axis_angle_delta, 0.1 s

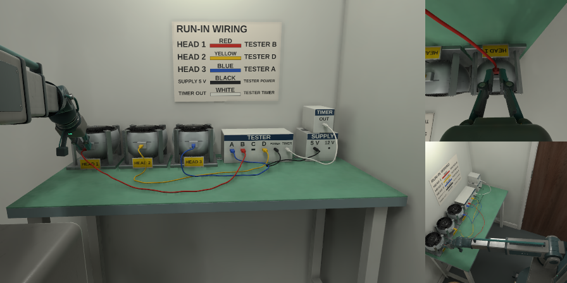R 863 150 98, 72 1 -70, -2 100 0, 12. Base. Camera -69 -225 313, 97 -5 -22, -5 -100 -1

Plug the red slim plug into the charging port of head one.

position: 0.8 -0.1 0.1; gripper: 0.0
base: 0.0 0.0 0.0
